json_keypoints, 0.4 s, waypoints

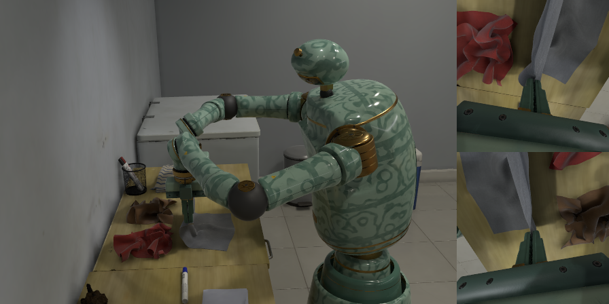R 543 -71 850, 0 -1 -100, 100 -1 0, 2. L 551 129 848, -1 0 -100, -100 2 1, 2. Base. Camera 476 1404 1482, -3 -94 -33, -100 4 -3
{"right": {"points": [543.5, -69.8, 969.6, 532.1, -70.6, 849.6, 554.5, -70.9, 849.6]}, "left": {"points": [552.0, 129.5, 967.9, 540.2, 129.5, 848.0, 562.0, 129.1, 847.8]}, "base": [0.0, 0.0, 0.000]}

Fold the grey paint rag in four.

{"right": {"points": [517.2, -66.9, 959.9, 506.8, -67.8, 839.9, 526.8, -68.1, 839.8]}, "left": {"points": [532.5, 133.7, 958.9, 521.5, 133.7, 839.0, 541.5, 133.3, 838.8]}, "base": [0.0, 0.2, 0.000]}
